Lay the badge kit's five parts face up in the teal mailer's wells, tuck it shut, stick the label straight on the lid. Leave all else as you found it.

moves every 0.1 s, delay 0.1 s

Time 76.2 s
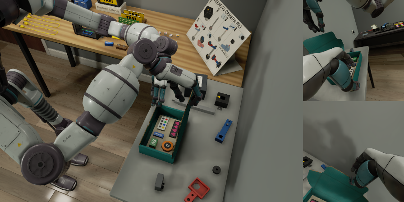C551 R531675397523597490591475466020t522538654i530578654m506579655e421667330 L504723437478595476494523597051t521478654i530406655m506406655e437697547

L524499491501515490500t500491500i500506500m500505500
L525500491501516490500t500497500i500506500m500505500
L524499491502515491500t500496500
L522499492502514492500t500498499i500503499
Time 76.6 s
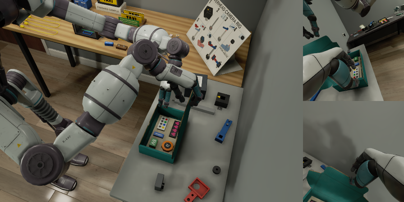C551 R531675397524597490590474466020t522538654i530578654m506579655e421667330 L515723433488597481520521596034t521470654i530415655m506415655e447693535

L518499493501512492500t500493498i500505499m500503499
L511499496t500499500i500501500m500501500
L503499499501502498500i500499500
L500500501
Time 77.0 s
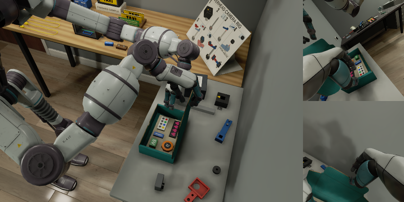C551 R531675397524597490590474466020t522538654i530578654m506579655e421668330 L521723430493598483534518592027t521466653i530419654m506418654e452690530

Lm500499500
R500501500 L500501500
R500507499500501500500 L499509500
R500513499500501499500 L499518500499500500500
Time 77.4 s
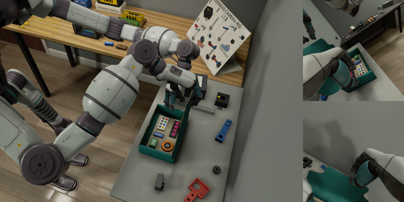C551 R531675397524597490590474466020t522538654i530578654m506579655e421668330 L521723430494599484535517592030t521468653i530417654m506417654e451691530

R500518500 L499521500
R500518500t500503500i500499500m500498500 L500519500t500497500m500502500
R500516500t500506500i500496500m500495500 L500516499t500494500i500503501m500505500
R500513500m500495500 L499515499
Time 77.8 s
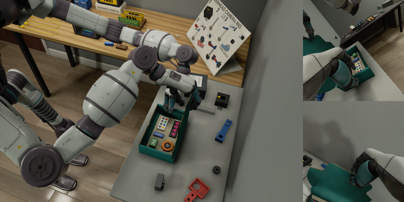C551 R531682397525596490590473465018t522539654i529578654m506578655e418672330 L521732430494598483535518592029t521466653i530417654m506417654e449694529

R500507500t500506500i500495500m500495500 L499509500t500495500i500504500m500505500
Rt500506500i500495500m500495500 L500503500t500495500i500506500m500505500
R500500500t500506500i500495500m500495500 Lt500495500i500507500m500505500
Rt500506500i500495500m500495500 L500500500t500495500m500505500
